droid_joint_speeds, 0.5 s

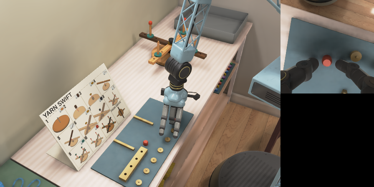R joints -36 46 11 124 -36 13 -42, 421 362 40, 0 0 -100, -51 86 0, 32, tips 0 -29 176, 30 123 159, 0 26 178, -30 125 157. Torso joints 581. Base. Camera -171 1125 1006, 55 -52 -65, -69 -73 -1

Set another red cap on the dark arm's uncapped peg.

[-0.02, 0.04, -0.03, -0.01, -0.01, -0.03, 0.01, 0.97, 0.000, 0.012, -0.003, 0.000, -0.002, 0.002, 0.000, -0.014, -0.004, 0.000, -0.003, 0.002, 0.000, 0.000, 0.000, 0.000]
